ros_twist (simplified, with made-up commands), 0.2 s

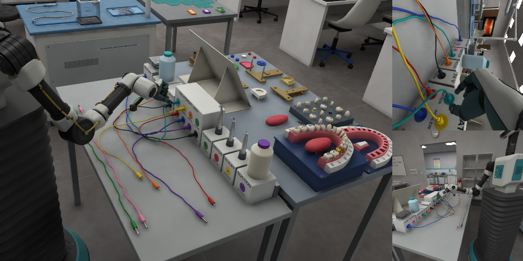R 617 -326 140, 66 -42 -63, 55 84 2, 12, tips 15 27 125, 15 66 126, 6 43 74, -10 40 66, -21 39 60. Base. Camera -632 -1171 1022, 72 40 -57, 53 -84 9

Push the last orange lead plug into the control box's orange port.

twist: {linear: {x: -0.162, y: -0.052, z: 0.081}, angular: {x: 0.19, y: 0.05, z: -0.67}}
gripper: {position: 0.013}
thumb: {thumb_x: 0.000, thumb_y: 0.000, thumb_z: 0.000}
index: {index_x: 0.000, index_y: 0.000, index_z: 0.000}
middle: {middle_x: 0.000, middle_y: 0.000, middle_z: 0.000}
ring: {ring_x: 0.000, ring_y: 0.000, ring_z: 0.000}
little: {little_x: 0.000, little_y: 0.000, little_z: 0.000}
cmd_vel: {linear: {x: 0.000, y: 0.000}, angular: {z: 0.00}}
